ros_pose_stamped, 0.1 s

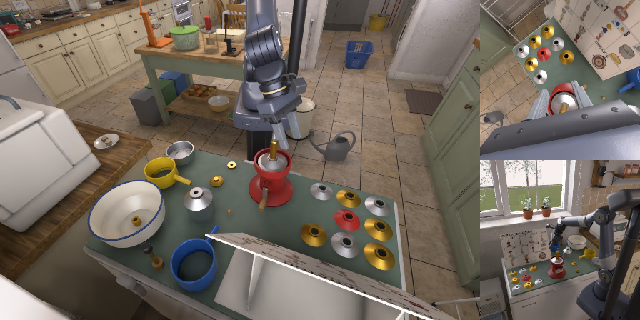R 531 115 282, 24 34 -91, 82 -58 0, 47. Base. Camera 991 58 645, -71 -12 -69, -12 99 -5
pose: {position: {x: 0.5310, y: 0.1145, z: 0.2822}, orientation: {x: -0.867, y: -0.450, z: -0.190, w: 0.098}}
gripper: {position: 0.0468}
base: {forward: 0.0000, left: 0.0000, turn_left: 0.000}

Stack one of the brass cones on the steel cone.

pose: {position: {x: 0.5608, y: 0.1383, z: 0.2542}, orientation: {x: -0.865, y: -0.450, z: -0.196, w: 0.099}}
